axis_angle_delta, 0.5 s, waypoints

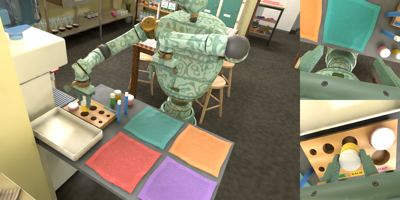R 544 -341 95, 0 0 -100, -1 -100 0, 41. L 349 -14 277, 0 0 -100, 0 -100 0, 110. Base. Camera 1213 346 816, -74 -35 -58, -49 86 11

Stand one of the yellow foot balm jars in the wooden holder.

right position: 0.6 0.1 -1.6; rotation: -0.25 -0.94 -0.24 0.4; gripper: 3.8
left position: 0.0 0.0 0.0
base: 0.0 0.0 0.0
